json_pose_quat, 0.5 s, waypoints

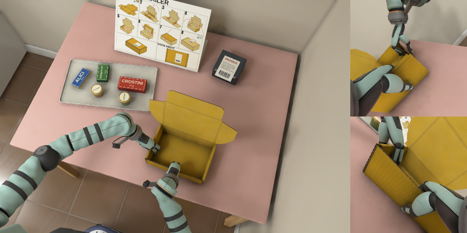R 548 -170 798, 6 0 -100, 100 0 6, 0, tips 12 33 104, 18 42 105, 3 43 104. L 595 -35 799, 0 -4 -100, -8 100 -4, 6, tips 13 -46 103, 18 -64 105, 3 -65 105. Base. Camera 297 -293 2080, 35 16 -93, 41 -91 0
{"right": {"position": [0.548, -0.170, 0.798], "rotation": [0.020, 0.705, 0.709, 0.023], "gripper": 0.000, "thumb": [0.012, 0.033, 0.104], "index": [0.018, 0.042, 0.105], "middle": [0.003, 0.043, 0.104]}, "left": {"position": [0.595, -0.035, 0.799], "rotation": [0.003, 0.039, -0.999, 0.020], "gripper": 0.006, "thumb": [0.013, -0.046, 0.103], "index": [0.018, -0.064, 0.105], "middle": [0.003, -0.065, 0.105]}, "base": [0.000, 0.000, 0.000]}

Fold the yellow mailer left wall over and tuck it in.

{"right": {"position": [0.548, -0.172, 0.788], "rotation": [0.018, 0.705, 0.708, 0.018], "thumb": [0.018, 0.069, 0.083], "index": [0.015, 0.018, 0.092], "middle": [0.004, 0.032, 0.098]}, "left": {"position": [0.596, -0.030, 0.782], "rotation": [0.003, 0.038, -0.999, 0.026], "gripper": 0.000, "thumb": [0.018, -0.075, 0.082], "index": [0.017, -0.043, 0.099], "middle": [0.004, -0.059, 0.103]}}
